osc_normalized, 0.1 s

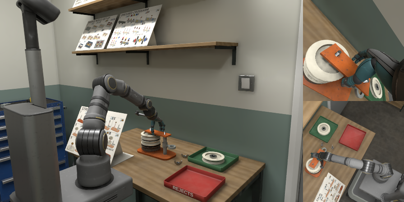R 593 143 135, 1 0 -100, 100 -1 1, 61, tips 12 3 104, 18 76 105, 3 76 105. Base. Camera -411 -765 574, 71 68 -18, 68 -73 -2

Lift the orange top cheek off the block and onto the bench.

[0.000, 0.000, 0.000, 0.000, 0.000, 0.000, -0.29, 0.001, 0.014, 0.000, 0.000, -0.010, 0.000, 0.000, -0.014, 0.000, 0.000, 0.000, 0.000]
